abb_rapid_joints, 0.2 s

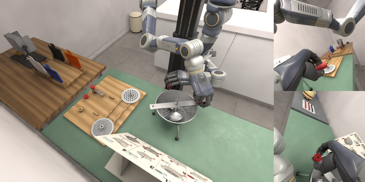R joints -39 69 -37 47 33 -71 5, 445 324 172, 0 0 -100, 47 88 0, 31, tips 15 24 124, 24 70 126, 6 71 126, -9 40 63, -21 39 56. L joints 78 -2 -45 108 84 -96 -59, 388 137 144, 23 -71 -66, -52 49 -70, 18, tips 15 -31 124, 21 -63 125, 4 -64 125, -12 -62 122, -28 -61 109. Torso joints 652. Base. Camera 916 357 710, -49 -43 -76, -60 80 -5
T_ROB_R: MoveAbsJ [-38.9,69.2,-36.7,47.5,32.9,-71.0,4.7], vmax, fine, tool0;
T_ROB_R: g_MoveTo 30.9;
T_ROB_R: Set_thumb [15.4,24.3,124.4];
T_ROB_R: Set_index [24.2,69.7,125.9];
T_ROB_R: Set_middle [6.1,70.6,125.9];
T_ROB_R: Set_ring [-9.4,40.0,63.4];
T_ROB_R: Set_little [-21.5,39.2,56.3];
T_ROB_L: MoveAbsJ [78.4,-2.4,-44.5,108.3,83.7,-96.3,-59.0], vmax, fine, tool0;
T_ROB_L: g_MoveTo 17.6;
T_ROB_L: Set_thumb [15.4,-30.7,124.2];
T_ROB_L: Set_index [21.1,-63.2,125.3];
T_ROB_L: Set_middle [4.0,-63.5,124.8];
T_ROB_L: Set_ring [-12.3,-62.3,122.0];
T_ROB_L: Set_little [-27.6,-61.1,108.8];
Set_torso [652.4];
Set_base [0.0,0.0,0.0];

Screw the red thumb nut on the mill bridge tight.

T_ROB_R: MoveAbsJ [-38.9,69.2,-36.8,47.5,32.8,-71.0,4.9], vmax, fine, tool0;
T_ROB_R: g_MoveTo 24.9;
T_ROB_R: Set_thumb [15.4,29.3,124.4];
T_ROB_R: Set_index [23.2,62.7,124.9];
T_ROB_R: Set_middle [6.1,64.6,124.9];
T_ROB_R: Set_ring [-10.4,40.0,66.4];
T_ROB_R: Set_little [-21.5,39.2,59.3];
T_ROB_L: MoveAbsJ [78.4,-2.6,-44.5,108.3,83.6,-96.3,-59.1], vmax, fine, tool0;
T_ROB_L: g_MoveTo 2.4;
T_ROB_L: Set_thumb [14.7,-41.7,121.3];
T_ROB_L: Set_index [20.4,-56.3,123.4];
T_ROB_L: Set_middle [4.0,-61.2,123.9];
T_ROB_L: Set_ring [-12.6,-59.0,120.9];
T_ROB_L: Set_little [-27.6,-59.2,108.6];
